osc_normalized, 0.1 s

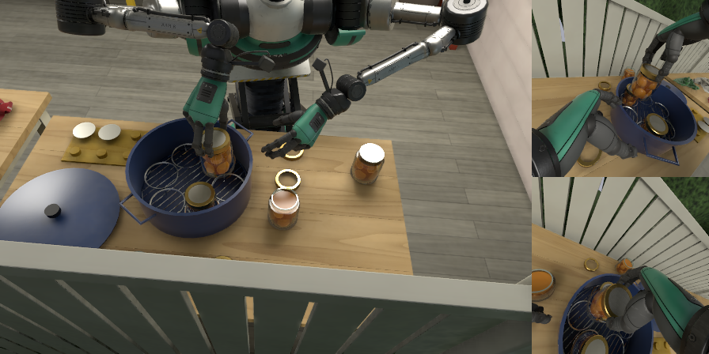R 490 -192 243, -1 1 -100, 85 -52 -1, 65, tips 15 7 124, 24 86 126, 6 88 126, -10 43 56, -22 42 51. L 432 -49 170, -31 -73 -61, -93 38 1, 87, tips 15 4 124, 23 -98 126, 7 -98 125, -10 -40 66, -22 -39 60. Base. Camera 1051 -174 854, -58 10 -81, 15 99 2

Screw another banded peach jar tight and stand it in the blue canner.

[0.013, -0.087, -0.002, 0.000, -0.001, 0.114, -0.04, 0.000, 0.000, 0.000, 0.000, 0.000, 0.000, 0.000, 0.000, 0.000, 0.000, 0.000, 0.000, 0.000, 0.000, 0.000, -0.028, 0.032, -0.014, 0.056, -0.035, -0.076, -0.80, 0.000, 0.000, 0.000, 0.000, 0.000, 0.000, 0.000, 0.000, 0.000, 0.000, 0.000, 0.000, 0.000, 0.000, 0.000, 0.000, 0.000, 0.000]
